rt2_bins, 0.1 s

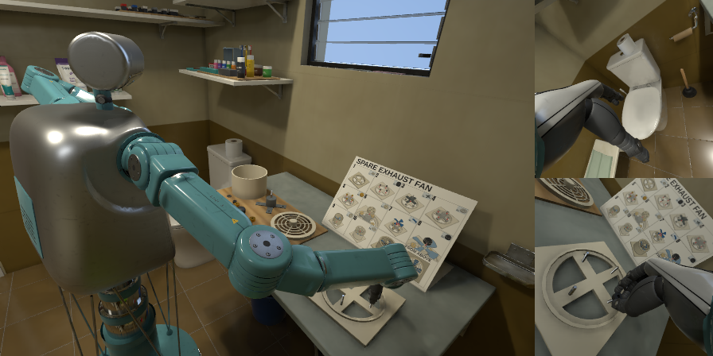R 395 -652 56, 0 0 -100, 98 21 0, 9, tips 16 33 124, 24 59 126, 6 55 124. L 365 446 157, 0 0 -100, -91 -42 0, 96, tips 15 12 123, 21 -106 124, 4 -106 125. Base. Camera -194 -767 627, 69 59 -42, 66 -75 4

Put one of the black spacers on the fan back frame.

0 128 128 125 128 128 128 255 128 131 127 128 127 127 128 128 128 128 128 128 128 128 128 0 128 128 128 128 128 128 128 128 128 128 128 128
